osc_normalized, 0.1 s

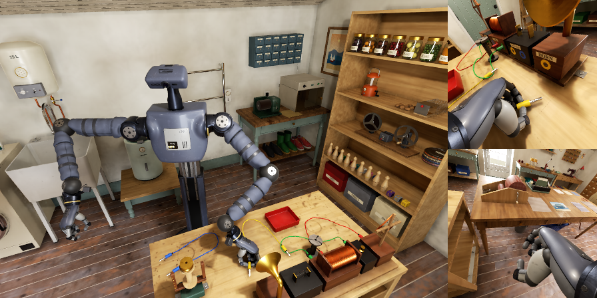R 440 -400 1001, 10 35 -93, 97 -26 0, 14, tips 17 26 106, 18 67 108, 6 44 74, -10 40 66, -21 39 60. L 523 320 853, 36 -3 -93, -6 -100 0, 1, tips 18 -34 106, 19 -56 108, 7 -44 66, -10 -40 58, -21 -40 53. Base. Camera 1118 235 1798, -86 -1 -50, 2 100 -4

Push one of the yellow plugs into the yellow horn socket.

[0.000, 0.000, 0.000, 0.000, 0.000, 0.000, 0.70, 0.000, 0.000, 0.000, 0.000, 0.000, 0.000, 0.000, 0.000, 0.000, 0.000, 0.000, 0.000, 0.000, 0.000, 0.000, 0.005, 0.011, 0.090, 0.001, 0.000, 0.078, 1.00, 0.000, 0.031, 0.019, -0.006, -0.025, 0.019, 0.000, 0.000, 0.000, 0.000, 0.000, 0.000, 0.000, 0.000, 0.000, 0.000, 0.000, 0.000]
